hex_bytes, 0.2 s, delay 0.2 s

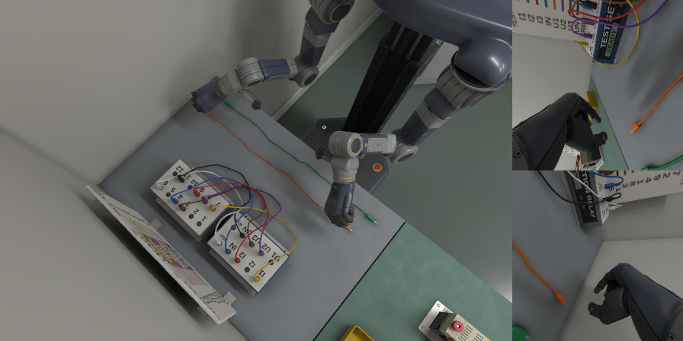R -233 984 603, -52 73 44, -67 -3 -74, 9, tips 14 29 124, 15 64 126, 6 43 74, -10 40 67, -21 39 59. L 220 982 191, 50 73 -46, 66 2 75, 9, tips 15 -30 125, 15 -64 125, 6 -43 74, -10 -40 66, -21 -39 60. Base. Camera 1082, -4 94 34, 100 5 0

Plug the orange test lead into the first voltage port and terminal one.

8947ED89F7F97EE807E61800800800800800800800800800800800800800800800897818896800800800E7B800800800800800800800800800800800800800800800800800800
